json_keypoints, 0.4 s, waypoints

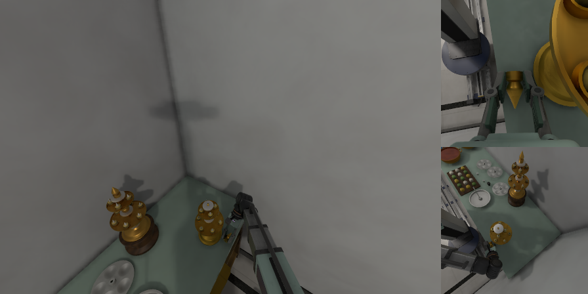R 387 391 47, -63 9 -77, 14 99 0, 26. Base. Camera 31 217 909, 71 43 -56, 52 -85 0
{"arm": {"points": [463.4, 380.9, 138.8, 384.0, 368.4, 46.7, 390.5, 414.3, 46.6]}, "base": [0.0, 0.0, 0.000]}

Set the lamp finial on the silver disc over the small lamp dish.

{"arm": {"points": [353.8, 365.7, 282.7, 291.4, 364.4, 179.8, 294.2, 384.2, 179.7]}, "base": [-0.3, 0.0, 0.000]}
